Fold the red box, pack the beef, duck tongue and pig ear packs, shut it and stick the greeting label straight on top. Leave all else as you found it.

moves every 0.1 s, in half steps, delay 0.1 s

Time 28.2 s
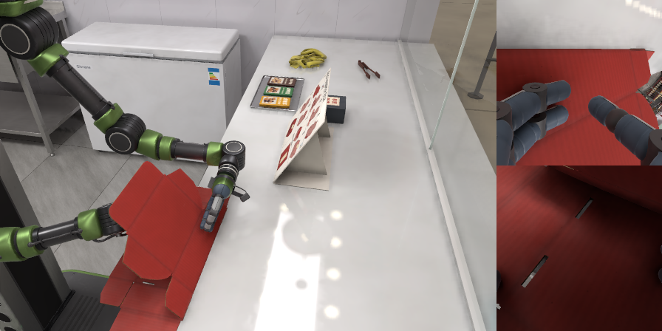C536 R446709462571565525538494408126t500425645i512574647m488574646e328676414 L470698450463565434514434427017t500516645i512484647m488480648e405657512

Rt500505503 L567508483
L559514484m500498500
Rm500491504 L544516489m500501500
L526510494m500503499
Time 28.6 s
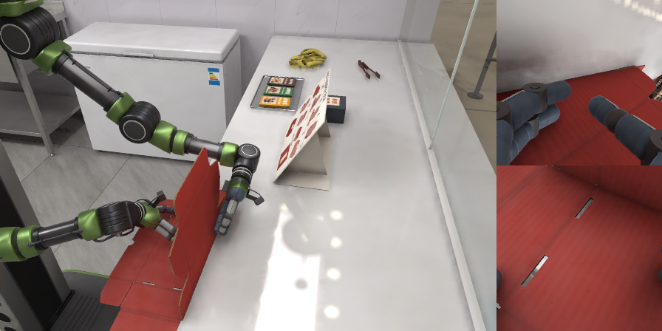C536 R446709462571566525538495408126t500425646i512574647m488573646e328676414 L480700447462565434514433427019t500516645i512484647m488477648e419644510

Lm500504499
Rm500492503 Lm500505499
Lm500505499
hold
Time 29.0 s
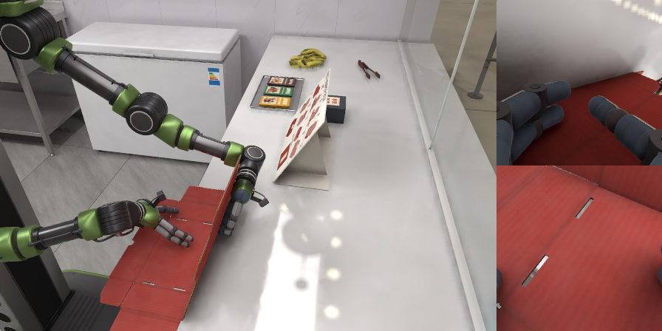C536 R446709462571566525538494408126t500425646i512574647m488574647e328676414 L482700447463565434514433427016t500516645i512484647m488482647e423639509

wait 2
Lm500501500
L502498511
L509496530502498497500
Rt500504501 L522492561502496494500
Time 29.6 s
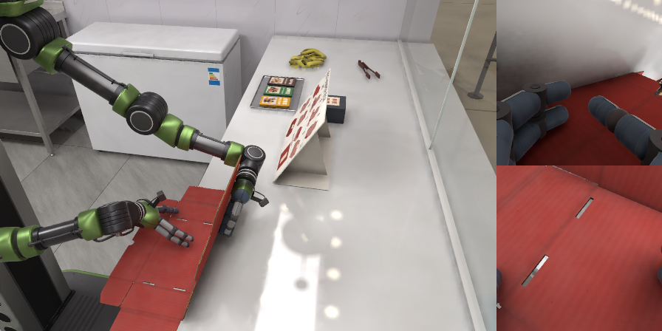C536 R446709462571566525538494408126t500425646i512574647m488573647e328676414 L482700448463565434514434427015t500516645i512484647m488484647e423639510

Rm500493502 L534486593504496491500
L544480617505496489500
L548478632506496487500
R497512498t500510500i500492500m500490500 L548472636508496484500t500508500i500492500m500492500
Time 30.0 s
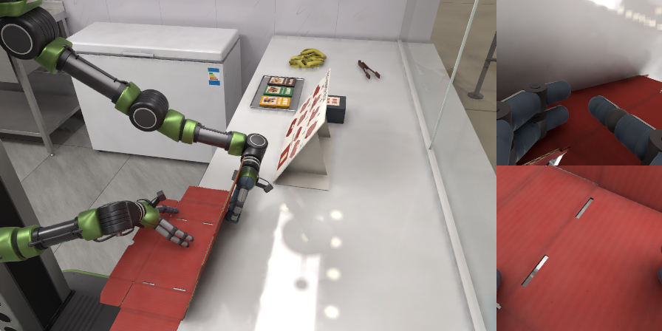C536 R446709462571566525538494408126t500425645i512574647m488574647e328676414 L488698465468569435512435425015t500516645i512484647m488484647e424639518

R497504498t500513500i500488500m500487500 L543462636512496479500t500517500i500483500m500484500
R495486497i500489500 L537450631517498471500t500524500i500476500m500476500
R492460497501502503500t500515501i500490499m500484501 L528444626521498466500t500519500
R478446497503510502500t500514501i500489500m500484502 L505442607523500462500t500512500
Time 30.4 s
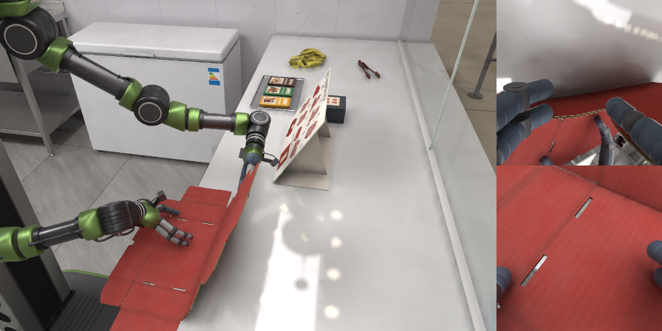C536 R446708462570567525538495408107t500438645i512560647m488563646e328676414 L496692486480577440505439421057t500538646i512464647m488464647e421642527

R451446494505524503500t500513500i500489499m500486500 L471448579524500461500t500505500
R425458490507536504500t500512500i500488500m500487500 L437454549527502460500
R399468485507550504500t500511500i500488500m500488500 L405458525531504458500
R383474481508558506500t500512500i500487500m500487500 L385460506533506455500
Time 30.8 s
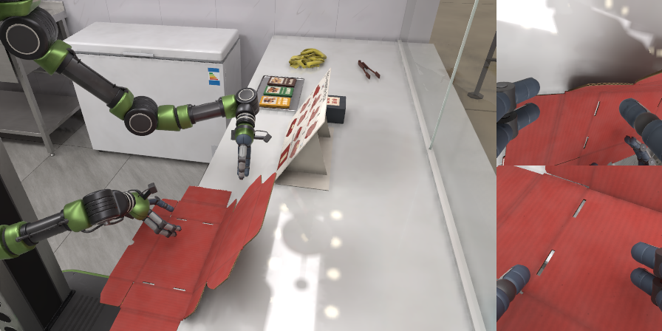C536 R436700460572568515522498403076t500453646i512546647m488547646e318676411 L489685497497588452492452413066t500542646i512460647m488460647e407656528

R369478479510566507500t500512500i500488500m500487500 L376466486535508459500
R365480478510568507500t500504500i500497500m500497500 L381476465536508464500
R374498480510562507500t500516497i500488499m500488499 L398490433536508476500
R388524480509550504500t500503500i500496500m500496500 L419504402533506486500
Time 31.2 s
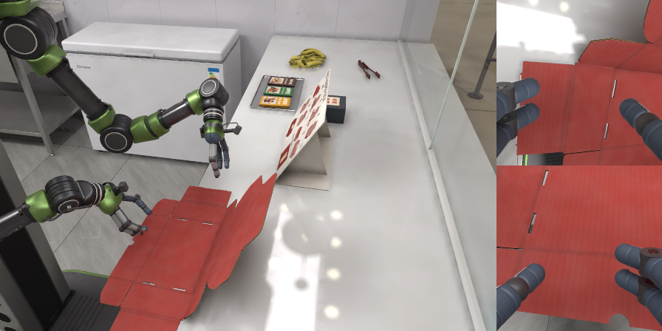C536 R416698456570571492487502401055t500464645i512536646m488537646e301672399 L471681493515594470481473406066t500542646i512460647m488460647e388668523

R413562479506534502500t500511498i500491499m500491499 L438516378532506495500
R431596480t500496501i500501500m500501500 L447522365533504501500
R449604482m500501501 L450528360532504502500
R461594486 L453530362532504502500
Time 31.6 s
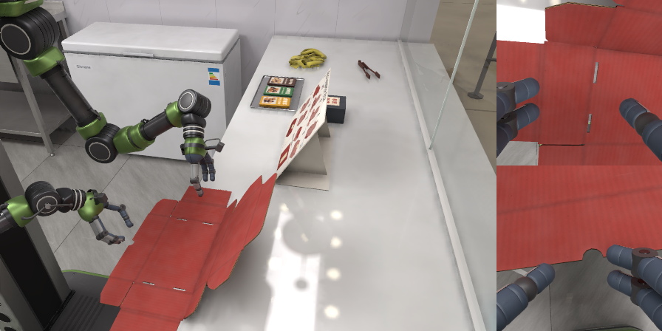C536 R404710453568572484472504404046t500468645i512532646m488532646e296668389 L463684473515598488478491403066t500542646i512460647m488460647e383670514

R474562492 L464552382525502502500
R485534497 L480578409518502502500
R493514500 L492590441
L501586467
